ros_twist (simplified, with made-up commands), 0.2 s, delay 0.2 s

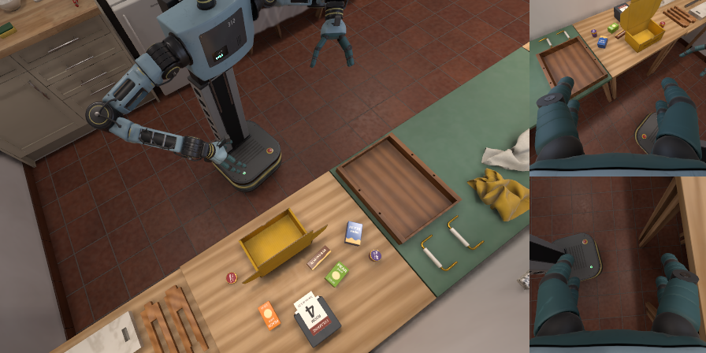R 359 -237 143, 14 54 -83, 97 -26 0, 112, tips 19 -66 131, 19 66 131, -19 66 131, -19 -66 131. L 461 201 390, 53 -55 -64, -72 -69 0, 112, tips 19 66 131, 19 -66 131, -19 -66 131, -19 66 131. Base. Camera 891 -449 1104, -35 23 -91, 68 73 -8

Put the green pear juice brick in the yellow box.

right_twist: {linear: {x: 0.002, y: 0.000, z: -0.001}, angular: {x: 0.00, y: 0.00, z: 0.00}}
right_gripper: {position: 0.112}
right_thumb: {thumb_x: 0.000, thumb_y: 0.000, thumb_z: 0.000}
right_index: {index_x: 0.000, index_y: 0.000, index_z: 0.000}
right_middle: {middle_x: 0.000, middle_y: 0.000, middle_z: 0.000}
right_ring: {ring_x: 0.000, ring_y: 0.000, ring_z: 0.000}
left_twist: {linear: {x: 0.003, y: 0.000, z: -0.001}, angular: {x: 0.00, y: 0.00, z: 0.00}}
left_gripper: {position: 0.112}
left_thumb: {thumb_x: 0.000, thumb_y: 0.000, thumb_z: 0.000}
left_index: {index_x: 0.000, index_y: 0.000, index_z: 0.000}
left_middle: {middle_x: 0.000, middle_y: 0.000, middle_z: 0.000}
left_ring: {ring_x: 0.000, ring_y: 0.000, ring_z: 0.000}
cmd_vel: {linear: {x: 0.234, y: -0.147}, angular: {z: -0.10}}
